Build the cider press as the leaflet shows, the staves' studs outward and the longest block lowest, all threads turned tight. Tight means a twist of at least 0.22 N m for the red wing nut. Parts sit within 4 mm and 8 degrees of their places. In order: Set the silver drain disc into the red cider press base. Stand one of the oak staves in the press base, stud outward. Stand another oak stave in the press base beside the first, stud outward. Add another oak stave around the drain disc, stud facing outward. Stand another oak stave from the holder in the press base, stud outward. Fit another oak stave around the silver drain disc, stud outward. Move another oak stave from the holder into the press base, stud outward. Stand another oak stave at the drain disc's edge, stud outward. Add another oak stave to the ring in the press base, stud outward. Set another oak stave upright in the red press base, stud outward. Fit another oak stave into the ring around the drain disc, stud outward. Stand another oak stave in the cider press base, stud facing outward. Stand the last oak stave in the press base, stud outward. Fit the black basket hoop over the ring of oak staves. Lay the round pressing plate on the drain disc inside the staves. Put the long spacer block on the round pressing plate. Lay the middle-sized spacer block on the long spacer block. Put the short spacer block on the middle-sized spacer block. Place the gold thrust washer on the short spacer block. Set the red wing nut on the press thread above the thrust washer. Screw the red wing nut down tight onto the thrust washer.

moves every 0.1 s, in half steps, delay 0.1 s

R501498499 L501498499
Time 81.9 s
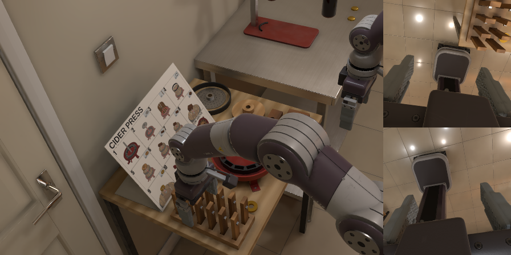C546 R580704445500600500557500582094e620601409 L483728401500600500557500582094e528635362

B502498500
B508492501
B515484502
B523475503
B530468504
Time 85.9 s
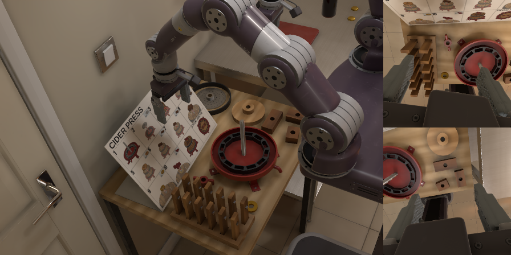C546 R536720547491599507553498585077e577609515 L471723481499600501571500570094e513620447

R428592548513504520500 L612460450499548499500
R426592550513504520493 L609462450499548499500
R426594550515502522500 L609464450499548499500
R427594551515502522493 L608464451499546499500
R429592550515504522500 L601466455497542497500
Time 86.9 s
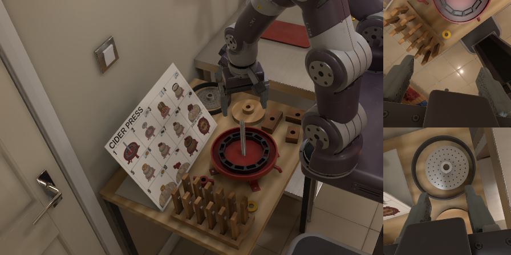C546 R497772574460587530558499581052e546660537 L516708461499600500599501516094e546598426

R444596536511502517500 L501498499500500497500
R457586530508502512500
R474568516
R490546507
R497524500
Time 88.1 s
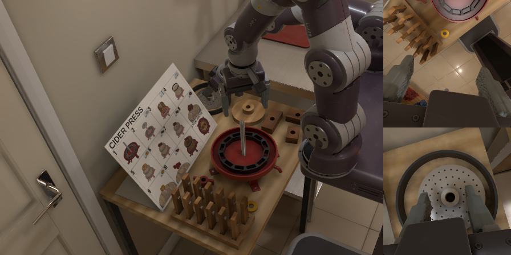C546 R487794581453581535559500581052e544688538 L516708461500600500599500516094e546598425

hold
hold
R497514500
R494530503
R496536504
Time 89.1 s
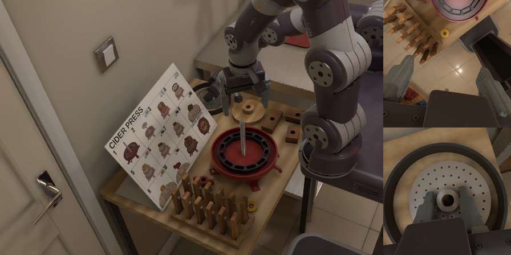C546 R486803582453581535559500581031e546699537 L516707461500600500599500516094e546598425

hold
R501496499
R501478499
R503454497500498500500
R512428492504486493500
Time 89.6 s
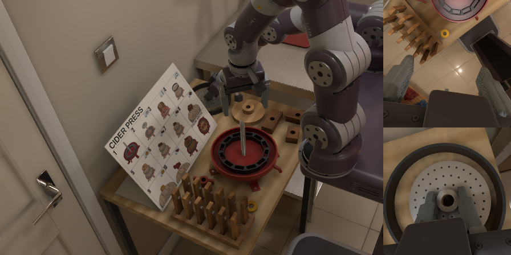C546 R486799582453581534559500581032e545694538 L515707461500600500599500516094e546598425

R526412484509472483500 L504498496
R541402465509454481500
R553402442506440483500
R555406421503434486500
R551414406500432489500
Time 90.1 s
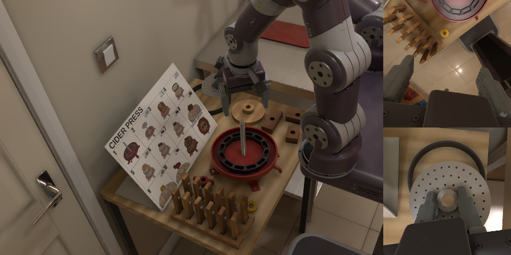C546 R497775570453586519517488598032e547662540 L516707461500600500599500516094e546598425

R546420394499430493500
R541426385496428496500
R535432380496428498500
R531438375493428501500
R529444369490428504500
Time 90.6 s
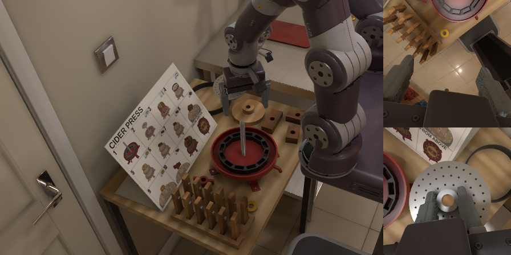C546 R507756540454588486454490588032e552640535 L516707461500600500599500516094e546598425

R527446365488426505500
R523452364487428507500
R520458363486430505500
R516470373484442501500
R512482390486456497500
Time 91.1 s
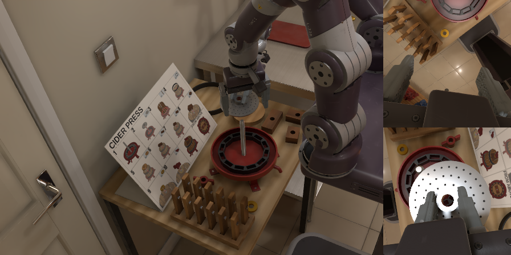C546 R513746505471583452411495546032e549632523 L516707461500600500599500516094e546598425

R509498418490474495500
R506510451494490497500
R505508476496496498500
hold
hold
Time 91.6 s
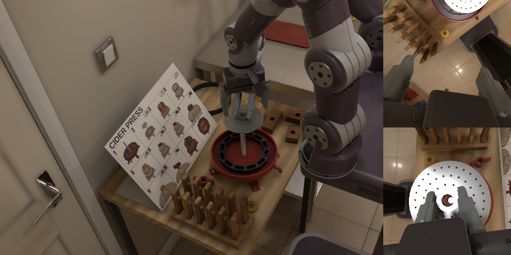C546 R514747493480581445406500534032e545634518 L516707461500600500599500516094e546598425

hold
R501498499
R499506499
R496514501
R499518501
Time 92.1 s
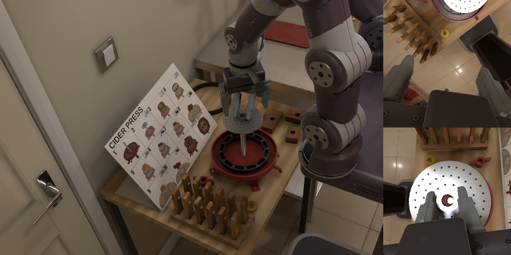C546 R513749493480581445406500534032e544636518 L516707461500600500599500516094e546598425

R501522501
R503534500
R503548500
R500562500
R501572501
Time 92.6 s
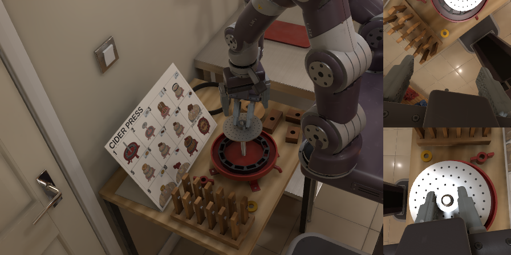C546 R513761493480581444406500534032e539646520 L516707461500600500599500516094e546598425

R503578500
R503578500
R503578500
R503574500
R503562500
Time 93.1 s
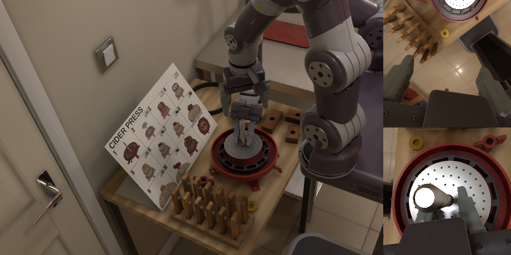C546 R513783493480581444406500534032e535667522 L516707461500600500599500516094e546598425

R503546500
R503526500
R503510500
hold
hold
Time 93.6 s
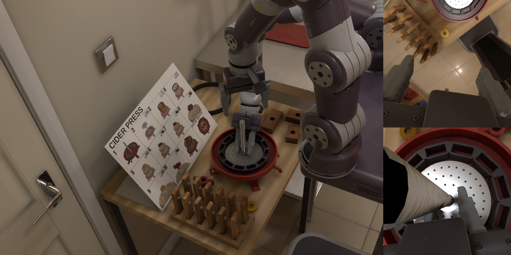C546 R513790493480581445406500534032e534675522 L516707461500600500599500516094e546598425

hold
R501498499500500500517 L502514490500506500493
R503496500 L498530480500512500478
R507482510 L494552467500520500500
R509466522 L494570456500528500480e461524523
R514448536 L493586449500536503500e445536526
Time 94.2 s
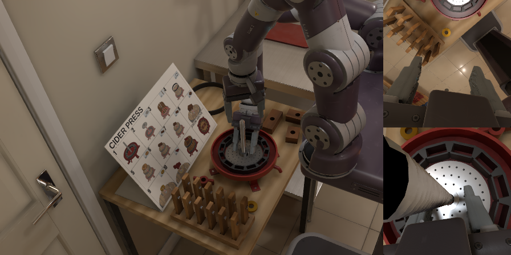C546 R514787495480581445406500534049e535671524 L514716456501600500600499505057e540601429

R515438546507502499500 L492596445500540503480
R508454550540508496500 L491600443499540501500
R502478552571516491493 L491602443499540501496
R499490555574518488500 L492594447501536501500
R496492561563520488500 L493584454501534501500
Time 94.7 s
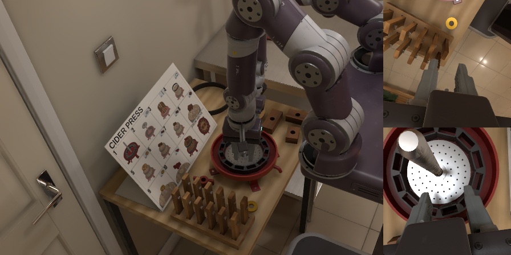C546 R515777508479595476409490541041e539653516 L512743442501600500595499470028e516619437

R489494573544524492494e518496464 L494580464500530503500e436580499
R478498594521530496500 L497582473500526503500
R476502594507528499500 L496568481499518501500
R484502556503516500500 L497534491499508501500
hold
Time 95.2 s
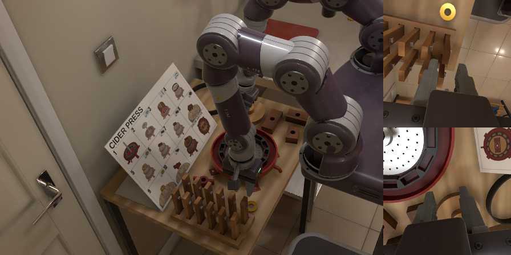C546 R510777529483598505419483556036e540653518 L510763434501600500586499449028e503637436

hold
hold
hold
hold
R500500503500500500493e491502503 L500500503
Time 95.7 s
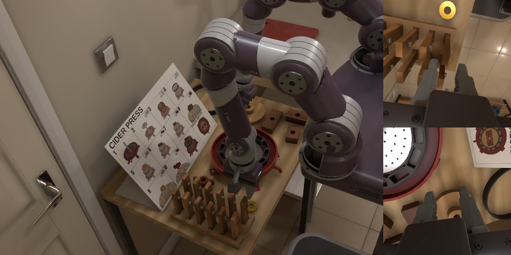C546 R510776529483598506420482557036e540653518 L510763433500600500586500449028e503637436

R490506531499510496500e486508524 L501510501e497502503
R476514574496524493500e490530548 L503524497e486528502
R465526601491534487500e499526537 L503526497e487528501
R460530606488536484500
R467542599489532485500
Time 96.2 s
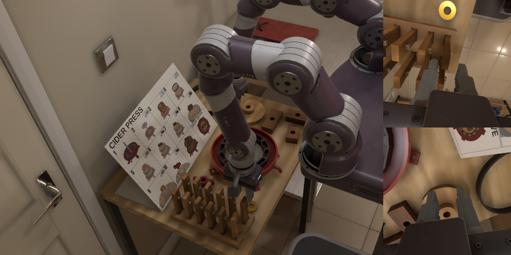C546 R504781545491600504431491572029e538664530 L510768433500600500586500449028e501641437

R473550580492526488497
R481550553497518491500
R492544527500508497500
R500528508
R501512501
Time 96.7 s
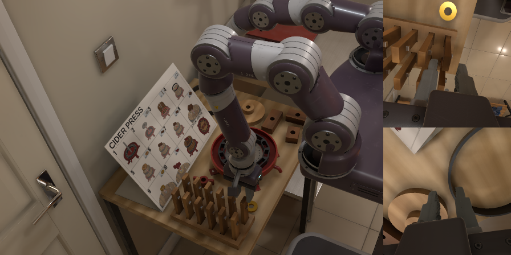C546 R499793561500600499443501582026e539686535 L510768433500600500586500449028e501641437

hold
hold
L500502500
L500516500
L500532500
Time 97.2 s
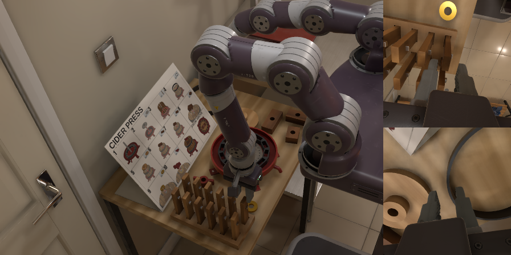C546 R498794561500600500443500582026e539686535 L510768433500600500586500449028e500643437

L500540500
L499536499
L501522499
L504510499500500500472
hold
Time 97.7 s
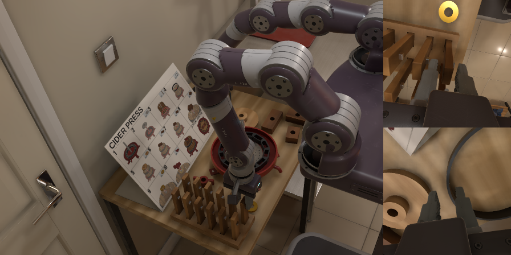C546 R498794561500600500443500582026e539686535 L510777433500600500586500449027e497651438

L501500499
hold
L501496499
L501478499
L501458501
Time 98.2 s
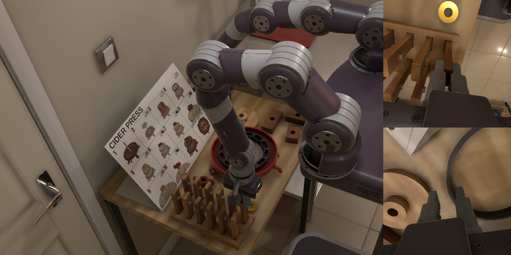C546 R498794561500600500443500582026e539686535 L510775433500600500586500449011e498649438

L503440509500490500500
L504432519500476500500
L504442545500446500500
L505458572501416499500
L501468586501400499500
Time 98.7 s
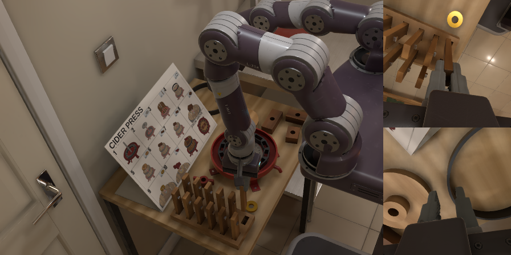C546 R498794561500600500443500582026e539686535 L510761443500600500599500485011e509634444

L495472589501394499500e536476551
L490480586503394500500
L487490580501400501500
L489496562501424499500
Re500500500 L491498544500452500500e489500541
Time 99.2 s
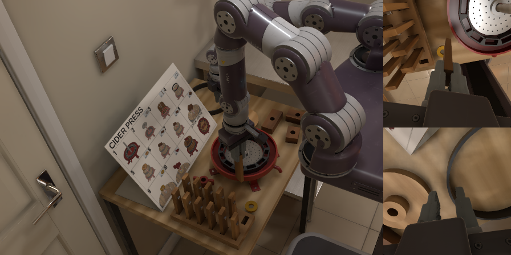C546 R498794561500600500443500582026e539686535 L508757464500600500574500567011e515630456

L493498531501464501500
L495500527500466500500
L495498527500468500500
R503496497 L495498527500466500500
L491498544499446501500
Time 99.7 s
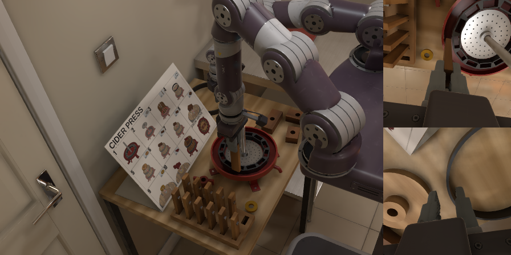C546 R498794561500600500443500582026e539686535 L507757472501600500549500587011e514631462

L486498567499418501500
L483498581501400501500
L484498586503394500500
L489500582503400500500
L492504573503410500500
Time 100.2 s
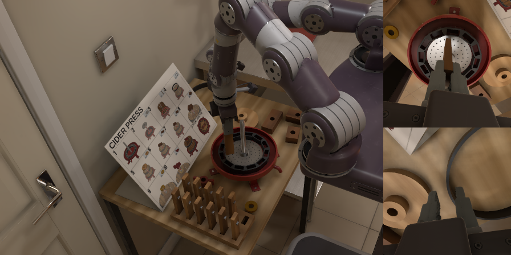C546 R498794561500600500443500582026e539686535 L502757493500600499465501594011e518636469

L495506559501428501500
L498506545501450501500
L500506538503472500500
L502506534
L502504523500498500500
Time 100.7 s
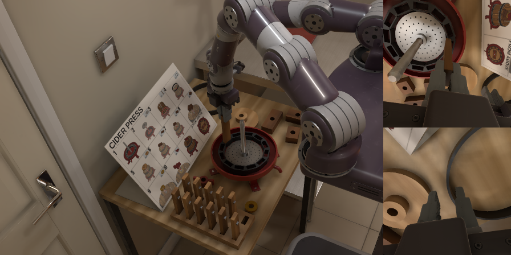C546 R499794561500600500443500582026e539686535 L502759506500600500431500572011e520642475

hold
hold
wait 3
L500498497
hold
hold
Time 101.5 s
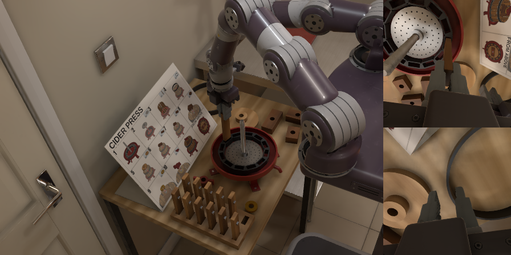C546 R499794561500600500443500582026e539686535 L502760508500600500431500572011e520643475

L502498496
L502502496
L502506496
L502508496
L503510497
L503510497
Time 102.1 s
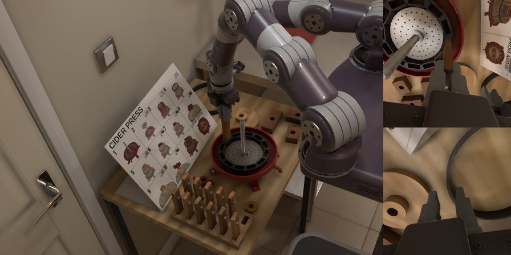C546 R498794561500600500443500582026e539686535 L502762507500600499431500572011e520645476

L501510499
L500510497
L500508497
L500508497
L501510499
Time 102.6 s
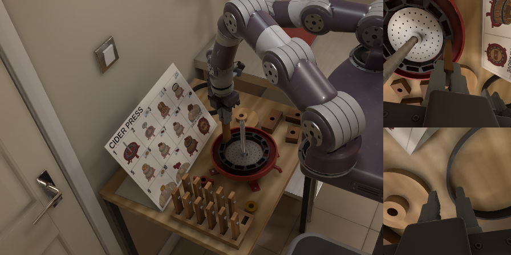C546 R499794561500600500443500582026e539686535 L502765507500600499431500572011e519647477

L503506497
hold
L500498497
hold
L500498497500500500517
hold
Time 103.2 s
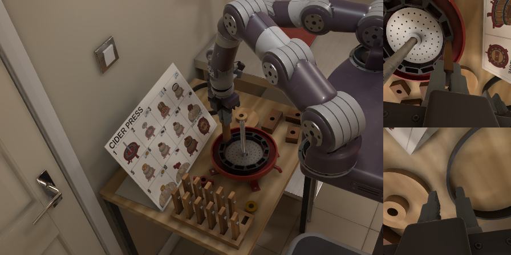C546 R499794561500600500443500582026e539686535 L502766507500600499431500572019e519648477

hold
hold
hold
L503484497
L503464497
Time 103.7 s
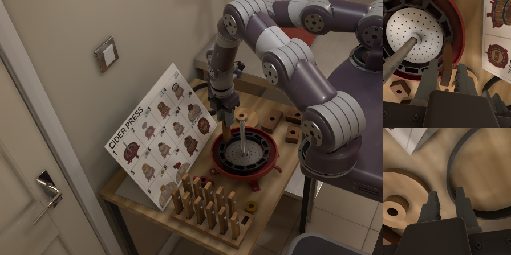C546 R498794561500600500443500582026e539686535 L502765507500600499431500572028e520647477

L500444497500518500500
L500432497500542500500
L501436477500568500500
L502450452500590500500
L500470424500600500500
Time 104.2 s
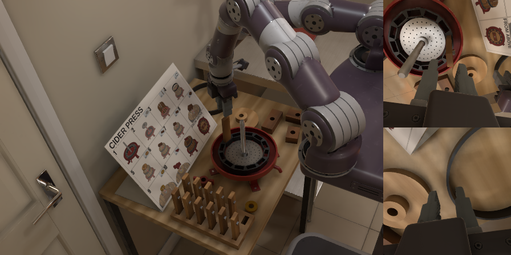C546 R499794561500600499443500582026e539686535 L502750503500600500472500596028e522633470

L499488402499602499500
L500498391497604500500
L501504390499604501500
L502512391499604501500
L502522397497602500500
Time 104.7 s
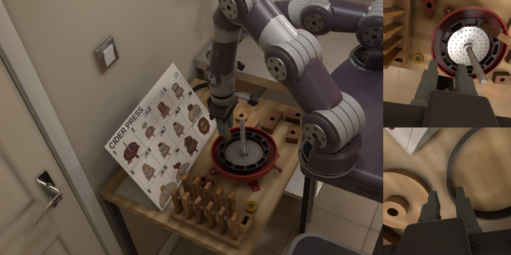C546 R498794561500600500443500582026e539686535 L502749476499600501563500578028e516626458

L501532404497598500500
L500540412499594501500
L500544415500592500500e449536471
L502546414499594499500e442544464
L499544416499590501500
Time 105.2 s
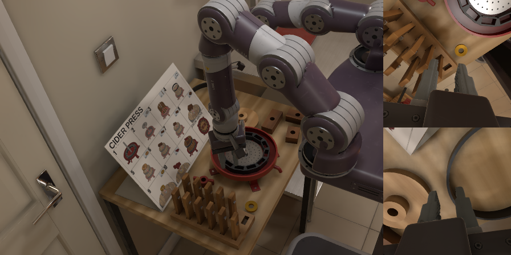C546 R498794561500600500443500582026e539686535 L502760452501600501600499499028e503633449

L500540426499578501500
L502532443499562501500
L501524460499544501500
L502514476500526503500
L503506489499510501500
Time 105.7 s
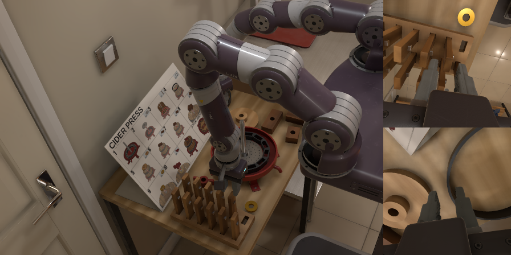C546 R498794561500600500443500582026e539686535 L501768439501600500587500451028e495640442

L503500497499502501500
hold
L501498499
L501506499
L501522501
